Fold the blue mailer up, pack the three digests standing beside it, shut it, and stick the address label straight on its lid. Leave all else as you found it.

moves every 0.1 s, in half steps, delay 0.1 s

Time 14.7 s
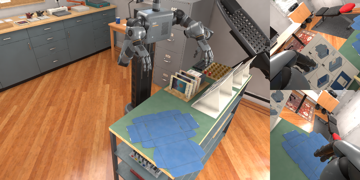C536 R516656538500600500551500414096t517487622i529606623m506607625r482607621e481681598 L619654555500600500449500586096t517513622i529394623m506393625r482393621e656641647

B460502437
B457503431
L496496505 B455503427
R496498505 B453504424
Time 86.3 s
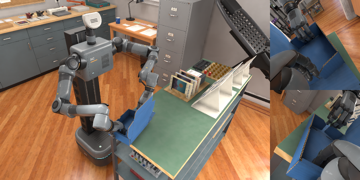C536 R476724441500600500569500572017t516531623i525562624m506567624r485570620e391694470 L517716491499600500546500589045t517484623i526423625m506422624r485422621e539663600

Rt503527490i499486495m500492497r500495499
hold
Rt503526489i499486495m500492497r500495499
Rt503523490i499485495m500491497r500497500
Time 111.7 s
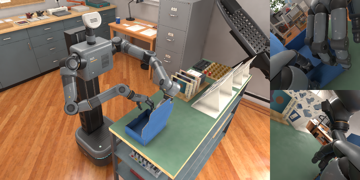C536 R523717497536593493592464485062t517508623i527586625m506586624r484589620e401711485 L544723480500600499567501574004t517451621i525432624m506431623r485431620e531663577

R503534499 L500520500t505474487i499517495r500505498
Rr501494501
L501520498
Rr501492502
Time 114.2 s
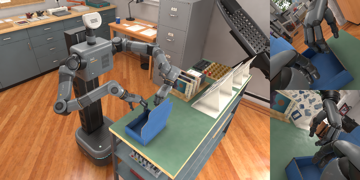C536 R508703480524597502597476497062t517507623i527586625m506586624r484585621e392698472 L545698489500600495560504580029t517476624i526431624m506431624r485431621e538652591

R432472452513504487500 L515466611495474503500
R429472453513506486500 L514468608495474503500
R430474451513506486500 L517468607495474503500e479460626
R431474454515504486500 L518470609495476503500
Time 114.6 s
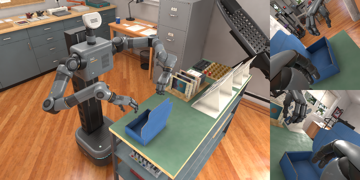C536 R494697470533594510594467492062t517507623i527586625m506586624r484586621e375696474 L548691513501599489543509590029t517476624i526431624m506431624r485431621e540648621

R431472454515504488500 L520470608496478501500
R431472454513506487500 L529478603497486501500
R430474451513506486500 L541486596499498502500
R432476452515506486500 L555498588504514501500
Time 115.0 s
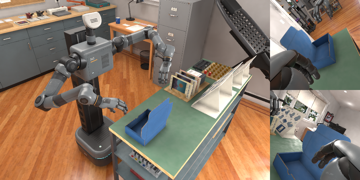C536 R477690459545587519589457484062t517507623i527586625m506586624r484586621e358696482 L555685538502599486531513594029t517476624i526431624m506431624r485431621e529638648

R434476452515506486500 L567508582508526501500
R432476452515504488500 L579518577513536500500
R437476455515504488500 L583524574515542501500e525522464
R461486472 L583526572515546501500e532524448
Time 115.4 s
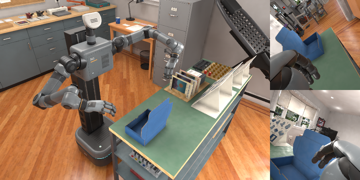C536 R463684449555579526583450475062t517507623i527586625m506586624r484586621e353699488 L570688556500600493553506585029t517476624i526431624m506431624r485431621e531640646

L578524569513544498500
L549516542509528499500
R502500501500500500500 L518506515
hold
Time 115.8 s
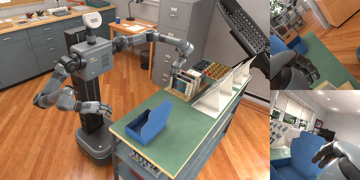C536 R462683448556579527583450474062t517507623i527586625m506586624r484586621e352699489 L581691566500600499569501572029t517476624i526431624m506431624r485431621e535644639

hold
hold
hold
hold
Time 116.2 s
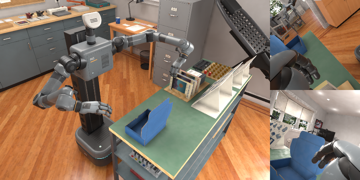C536 R461683448556579527583450474062t517507623i527586625m506586624r484586621e353699489 L581691566500600500569500572029t517476624i526431624m506431624r485431621e535644639

L500502500
hold
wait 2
B504500500
B517500500
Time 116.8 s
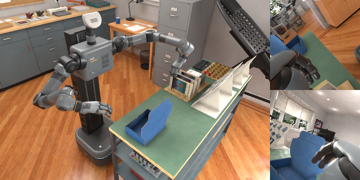C536 R461683448556579527583450474062t517507623i527586625m506586624r484586621e353699489 L581691566500600500569500572029t517476624i526431624m506431624r485431621e536644638

B532500500
L509506492 B541500499
B540500499
B529500499
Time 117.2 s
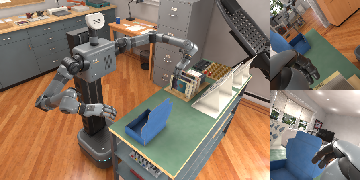C536 R472684438556579527583450474062t517507623i527586625m506586624r484586621e364699478 L592692556500600500569500572029t517476624i526431624m506431624r485431621e547644628

hold
hold
hold
hold
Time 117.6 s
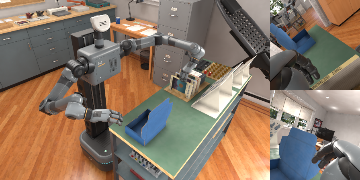C536 R475683435556579527583450474062t517507623i527586625m506586624r484586621e367699476 L595691553500600500569500572029t517476624i526431624m506431624r485431621e550644626

hold
hold
hold
hold
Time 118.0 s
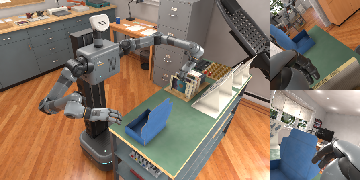C536 R476684434556579527583450474062t517507623i527586625m506586624r484586621e367699476 L596692552500600500569500572029t517476624i526431624m506431624r485431621e550644626

hold
hold
L499518497t499497500i500502500m500503500r500504500
L494532498t499496500i500504500m500505500r500505500
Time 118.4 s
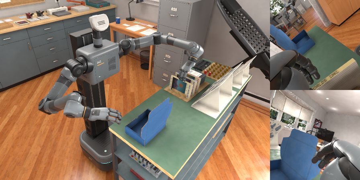C536 R475683435556579527583450474062t517507623i527586625m506586624r484586621e367699476 L595692553500600500569500572029t517476624i526431624m506431624r485431621e549644626

L492536499t500496500r500505500
L491534501t500496500i500504500m500505500r500505500
L494522500t500496500i500504500m500505500r500505500
L498508499t500496500i500504500m500505500r500505500
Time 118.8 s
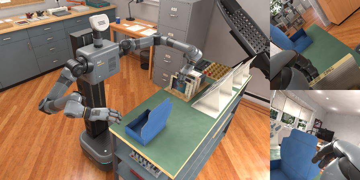C536 R475683435556579527583450474062t517507623i527586625m506586624r484586621e367699476 L594699553500600500569500572020t517472624i525435624m506436624r486436621e549646627

Lt500496500i500504500m500505500r500505500
Lt500496500i500504500m500505500r500505500
Lt500496500i500504500m500505500r500505500
Li500505500m500501500r500501500
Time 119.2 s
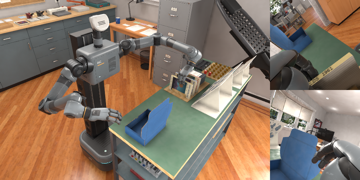C536 R475683435556579527583450474062t517507623i527586625m506586624r484586621e367699476 L593700553500600500569500572009t517467624i525440625m506442625r486442621e549646627

Lt500500499i500505500
L500496500502498501500t500500499i500505500
L500468500t501492498i500503499m500503499r500502499
L499438497t503476492i499510495m500507497r500504498
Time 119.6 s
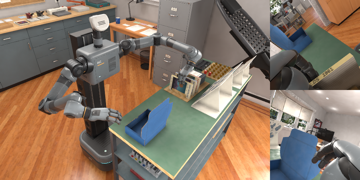C536 R475683435556579527583450474062t517507623i527586625m506586624r484586621e367699476 L593699553500600500569500572009t517468624i524444625m506443625r487443621e549646627

L494426494498498499500t505464484i499517491m500511495r500505498
L486430485496492499500t505462481i498520490m500512494r500506498
L467448466490480499500
L448466447484470499500t505465482i498521490e476474540
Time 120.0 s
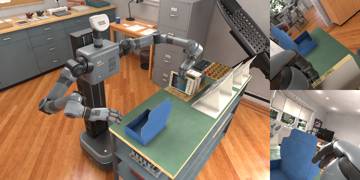C536 R475683435556579527583450474062t517507623i527586625m506586624r484586621e367699476 L591684550501600498565501576004t517464623i524444624m506444625r487444621e547641629

L434480433481466500500e474472540
L428482427478462501500r500506498
L426484424477460501500
L428486425477458499500
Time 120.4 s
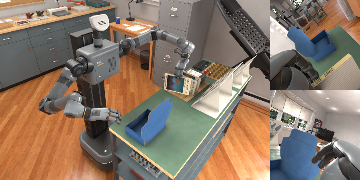C536 R475683435556579527583450474062t517507623i527586625m506586624r484586621e367699476 L577680535503599485543512589004t517464623i524443625m506444625r487445621e542636637

L428490425477458499500
L428492425477460499500
L438496435479466499500
L448498447484474499500
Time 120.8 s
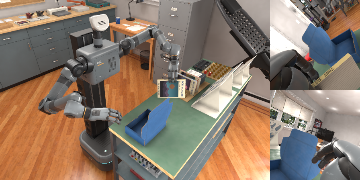C536 R475683435556579527583450474062t517507623i527586625m506586624r484586621e367699476 L563677518511595472515526595004t517464623i524443625m506444624r487445621e540634640

L451502452484476499500
L451506452484476499500
L448510449485476499500e532556468
L451510450485476499500e537588460
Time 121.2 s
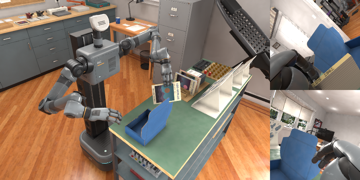C536 R475683435556579527583450474062t517507623i527586625m506586624r484586621e367699476 L553678507518592465498536593004t517464623i524443625m506444624r487445621e544642635

L448512442482470498500
L438516433477464499500
L429518423477462499500
L424520419477460499500e507616348
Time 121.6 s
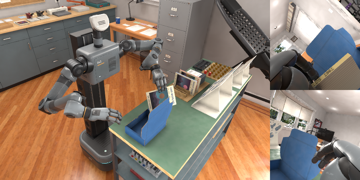C536 R476683435556579527583450474062t517507623i527586625m506586624r484586621e367699476 L543681496526588459480546586004t517464623i524443625m506444624r487445621e550661623

L424520419478458497500e487594339
L424522419478460497500e465576336
L423522421480460497500e447558339
L423522421480460497500e431540348
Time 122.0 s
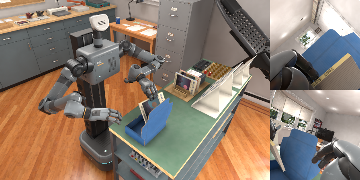C536 R475683435556579527583450474062t517507623i527586625m506586624r484586621e367699476 L525686476541579455454561564004t517464623i524443625m506444624r487445621e545685581

L440516442484472497500e440524391
L470506475492488497500e471508454
hold
hold
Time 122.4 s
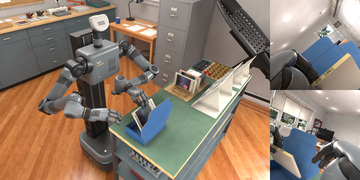C536 R475684434556579527583450474062t517507623i527586625m506586624r484586621e367699476 L515688466550574455445567549004t517464623i524443625m506444624r487445621e537688567

hold
hold
hold
L496498499t504466483i498522489m500512494r500506497
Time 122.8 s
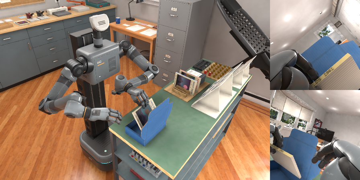C536 R475683435556579527583450474062t517507623i527586625m506586624r484586621e367699476 L516688467550574455445567550004t517464623i524443625m506444624r487445621e537688567

L498498499
hold
hold
L499526497495504490500
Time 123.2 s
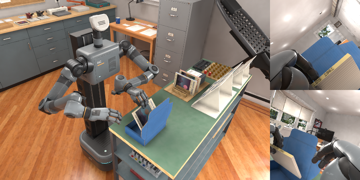C536 R475683435556579527583450474062t517507623i527586625m506586624r484586621e367699476 L516688466550574455445567550004t517464623i524443625m506444624r487445621e536688566

L499554497488506479500
L501566498485506476500e504510518
L501566496487506477500e502508513
L503556497489506482500e499510510
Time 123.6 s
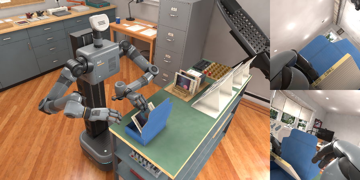C536 R475683435556579527583450474062t517507623i527586625m506586624r484586621e367699476 L516699465558563448457578546004t517464623i524443625m506444624r487445621e537691570

L501546496490504486500e496510505
L503538497492502491500e496508501
L503530497496502494500
L503516499
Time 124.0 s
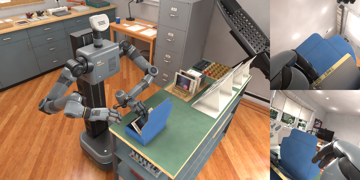C536 R475683435556579527583450474062t517507623i527586625m506586624r484586621e367699476 L516708464562554443465584542004t517464623i524443625m506444624r487445621e536692570

L500504500
hold
hold
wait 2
L503498503
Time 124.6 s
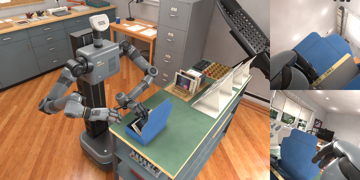C536 R475683435556579527583450474062t517507623i527586625m506586624r484586621e367699476 L517710464562553442467584542004t517464623i524443625m506444624r487445621e536693570

hold
hold
hold
L501504498t502482493i499512495m500506497r500502499
L504508495503500499500t499500500i500501500m500501500r500501500
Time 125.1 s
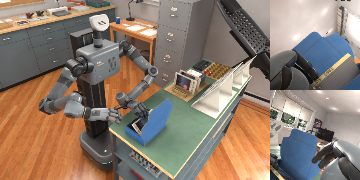C536 R475683435556579527583450474062t517507623i527586625m506586624r484586621e367699476 L517710464562553442466584542004t517464623i524443625m506444624r487445621e536693571

L503506497t500501500i500499500m500499500r500499500
L500502500502500501500t500501500i500498500m500498500r500498500
L499502502506496513500t500501500i500498500m500497500r500497500
L500504500513494523500t500502500i500497500m500497500r500497500
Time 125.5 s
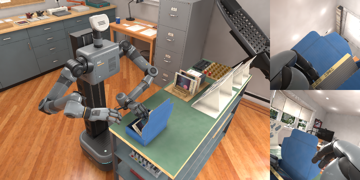C536 R475683435556579527583450474062t517507623i527586625m506586624r484586621e367699476 L517711464562555444465583543008t517467623i525441625m506442625r487444621e535693571

L498504499516492529500t500508500i501492500m500491500r499491500
L497504501517492531500t500511500i501491500m500490500r499491500e493506496
L496504505518494529500t500510499r499490500
L493504508521496526500t500507499
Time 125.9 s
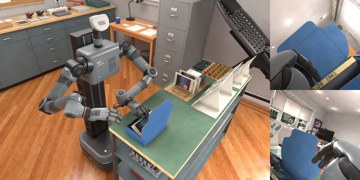C536 R475683435556579527583450474062t517507623i527586625m506586624r484586621e367699476 L517713464552571453448570549022t517474624i525435625m506435625r486437621e534695570

L488498511523500525500
L487488513521500524500t500501500
L490464518519502519500t500498501e505490497
L499444529514508513500t500497501e518482508
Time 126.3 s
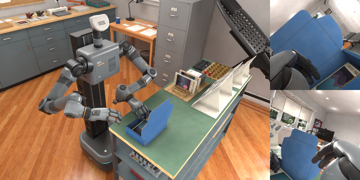C536 R475683435556579527583450474062t517507623i527586625m506586624r484586621e367699476 L514712467536588468435548559032t517480623i525431625m506431625r485431621e534695570

L531448551514520509500t500496501e544478557
L566464573513532504500t500497500e562472610
L584468588512538502500e563460644
L586472590512540502500e551446656
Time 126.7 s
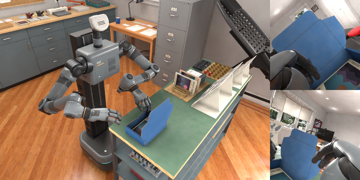C536 R475683435556578527583450474062t517507623i527586625m506586624r484586621e367699476 L520703477527592472442539572029t517477624i525431625m506431625r485431621e542691582

L584472588513540500500e533428659
L583472585513540500500e516408653
L583472585512540502500e499388645
L581474584512540502500
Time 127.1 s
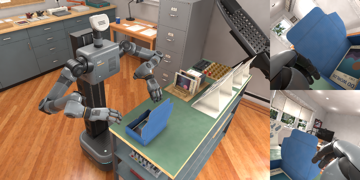C536 R475683435556578527583450474062t517507623i527586625m506586624r484586621e367699476 L540696499517595475470530591028t517476624i525431625m506431625r485431621e549670623

L577474579510538501500
L574476574510534501500
L572476569510530501500
L574476569510530501500e473444529
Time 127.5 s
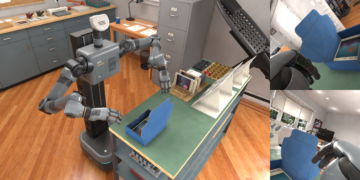C536 R475683435556579527583450474062t517507623i527586625m506586624r484586621e367699476 L556691516510597478496522597028t517476624i525431625m506431625r485431621e542646640

L575480572511534504500
L579486577513538504500
L584490581514540503500
L586500584514542503500
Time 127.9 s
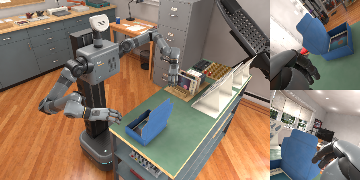C536 R475683435556579527583450474062t517507623i527586625m506586624r484586621e367699476 L572687532504599484522514597028t517476624i525431625m506431625r485431621e540643642

L588508584515542501500
L588514584515542501500
L589518585515544501500
L590520583516544501500
